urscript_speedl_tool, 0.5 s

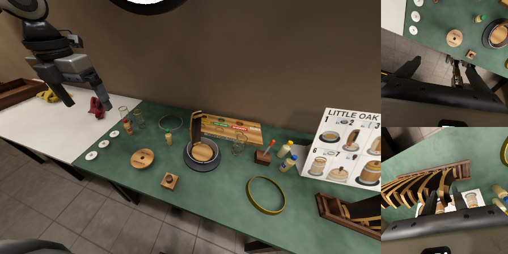R 547 343 114, 19 98 -9, -89 21 40, 36. L -287 197 302, 0 100 0, 99 0 -16, 110. Base. Camera 546, 0 69 72, 100 0 0

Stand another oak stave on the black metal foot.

speedl(in_tool([0.000, -0.001, -0.001, 0.00, 0.00, -0.02]), a=5) # right
rq_move(255) # right
speedl(in_tool([0.000, 0.000, 0.000, 0.00, 0.00, 0.00]), a=5) # left
rq_move(0) # left
set_base([0.000, 0.000, 0.000])
